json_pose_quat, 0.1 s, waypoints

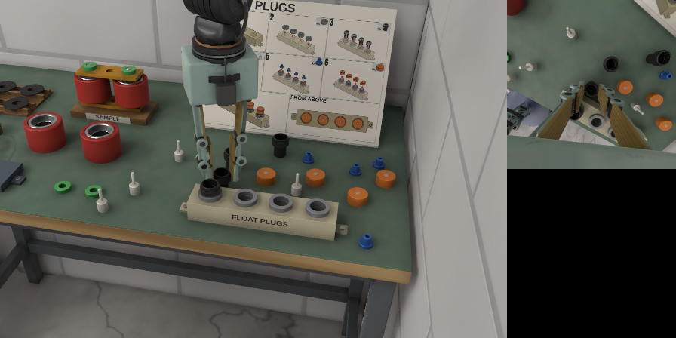R 759 -367 55, 0 0 -100, 42 -91 0, 35. Base. Camera -65 -571 661, 80 14 -58, 18 -98 2
{"arm": {"position": [0.759, -0.367, 0.055], "rotation": [0.000, -0.976, -0.217, 0.002], "gripper": 0.035}, "base": [0.000, 0.000, 0.000]}

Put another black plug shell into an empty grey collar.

{"arm": {"position": [0.759, -0.367, 0.065], "rotation": [-0.001, -0.976, -0.217, 0.001], "gripper": 0.028}}
